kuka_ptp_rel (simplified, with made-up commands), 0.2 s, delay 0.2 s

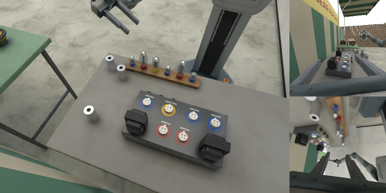R joints 20 53 14 101 -62 101 -46, 498 -381 253, 12 88 -46, -98 18 10, 59. L joints 31 40 4 82 117 -83 125, 660 338 254, 32 -94 -7, -94 -33 11, 128. Torso joints 652. Base. Camera 1045 -39 701, -47 -25 -85, -44 90 -2

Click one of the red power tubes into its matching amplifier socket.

R: PTP_REL {A1 8.24, A2 -1.02, A3 -10.80, A4 1.30, A5 -1.78, A6 4.39, A7 -3.32}
L: PTP_REL {A1 -0.06, A2 0.02, A3 0.04, A4 0.11, A5 0.02, A6 0.02, A7 0.04}
